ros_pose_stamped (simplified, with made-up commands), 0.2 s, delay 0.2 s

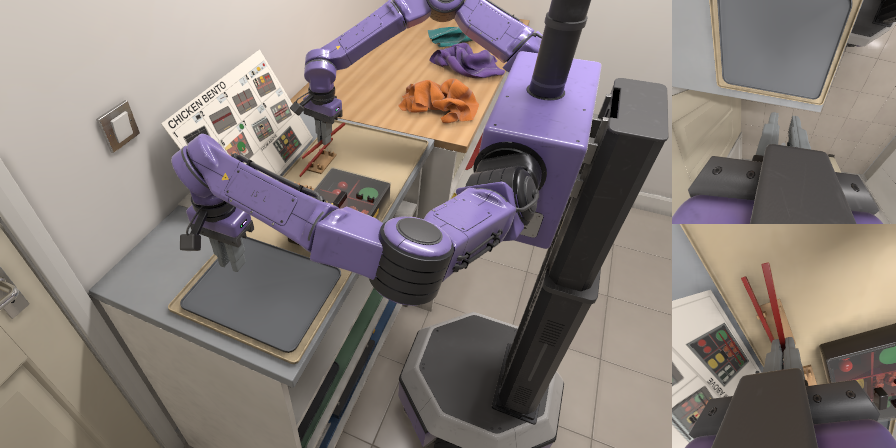R 578 -85 94, 2 0 -100, -99 17 -2, 7. L 475 482 215, 0 0 -100, -100 1 0, 18. Base. Camera 34 916 850, 34 -64 -69, -90 -43 -4
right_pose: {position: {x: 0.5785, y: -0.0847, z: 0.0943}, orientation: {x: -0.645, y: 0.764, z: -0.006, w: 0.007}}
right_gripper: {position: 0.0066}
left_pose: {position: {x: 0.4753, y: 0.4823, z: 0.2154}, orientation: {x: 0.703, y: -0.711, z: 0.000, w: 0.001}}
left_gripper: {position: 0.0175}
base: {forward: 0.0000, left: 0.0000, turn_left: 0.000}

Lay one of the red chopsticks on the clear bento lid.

right_pose: {position: {x: 0.5659, y: -0.0706, z: 0.1187}, orientation: {x: -0.499, y: 0.866, z: -0.023, w: 0.012}}
right_gripper: {position: 0.0000}
left_pose: {position: {x: 0.4755, y: 0.4822, z: 0.2155}, orientation: {x: 0.703, y: -0.711, z: 0.000, w: 0.001}}
